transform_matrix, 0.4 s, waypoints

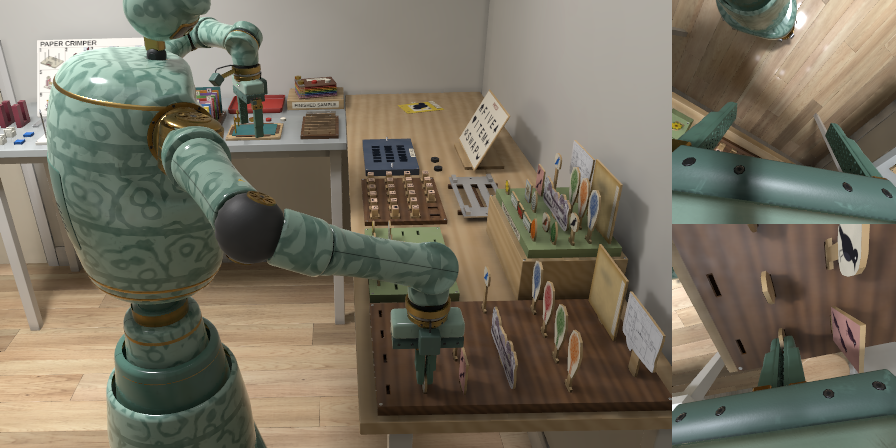R 338 -583 29, 0 -1 -100, 91 -42 1, 3. L 319 222 220, 0 0 -100, 0 100 0, 110. Base. Camera -122 -1271 748, 36 81 -47, 91 -42 -2
right matrix: 0.421 0.907 0.003 0.338 0.907 -0.421 -0.007 -0.583 -0.005 0.005 -1.000 0.029; gripper: 0.003
left matrix: -1.000 0.000 -0.001 0.319 0.000 1.000 0.000 0.222 0.001 0.000 -1.000 0.220; gripper: 0.110
base: 0.000 0.000 0.000

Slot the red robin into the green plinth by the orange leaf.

right matrix: 0.422 0.907 0.001 0.339 0.907 -0.422 -0.006 -0.583 -0.005 0.004 -1.000 0.049; gripper: 0.000
left matrix: -1.000 0.000 0.000 0.319 0.000 1.000 0.000 0.222 0.000 0.000 -1.000 0.220
